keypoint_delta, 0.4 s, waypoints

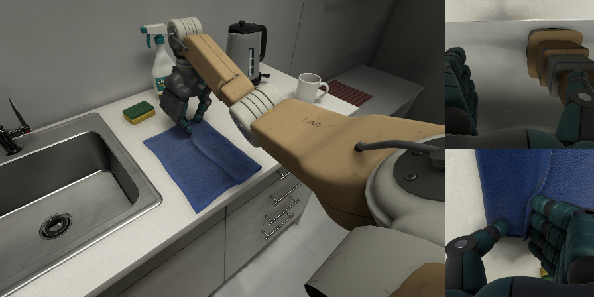R -109 484 658, -4 100 -5, -80 -7 -60, 34, tips 0 -32 180, 43 28 184, 14 28 184, -14 28 184, -43 28 184. L -426 396 -94, 0 100 0, 78 0 63, 156, tips 0 97 180, 43 -93 183, 14 -93 183, -14 -93 183, -43 -93 183. Camera 1433, 0 69 73, 100 0 0

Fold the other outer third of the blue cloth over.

R461497470502500504495499499t500499500i500501500m500501500r500501500l500501500 L499500500
